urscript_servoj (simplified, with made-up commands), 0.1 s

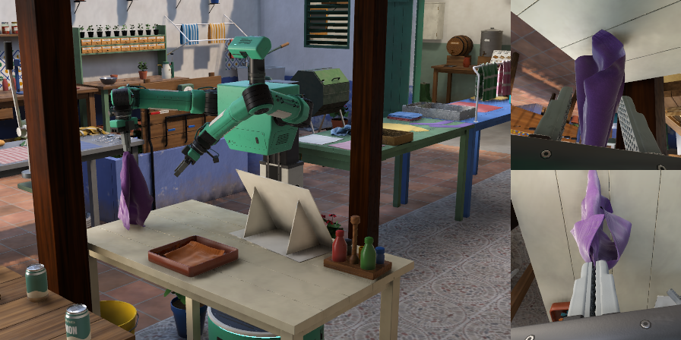R joints 97 39 -87 89 -82 95 137, 643 -201 342, -1 7 -100, -100 -6 1, 2. L joints 107 15 -119 125 40 -49 90, 484 -77 230, 47 -47 -74, 71 71 0, 48. Torso joints 703. Base. Camera 2298 1907 887, -74 -63 -24, -65 76 -1
right: servoj([1.6881, 0.6773, -1.5142, 1.5501, -1.4274, 1.6525, 2.3974])
right: rq_move(250)
left: servoj([1.8690, 0.2699, -2.0826, 2.1809, 0.6949, -0.8583, 1.5793])
left: rq_move(144)
set_torso([0.703])
set_base([0.000, 0.000, 0.0000])

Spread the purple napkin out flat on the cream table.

right: servoj([1.6924, 0.6404, -1.5117, 1.5306, -1.4253, 1.6550, 2.4161])
right: rq_move(255)
left: servoj([1.8679, 0.2717, -2.0620, 2.1791, 0.6749, -0.9199, 1.6217])
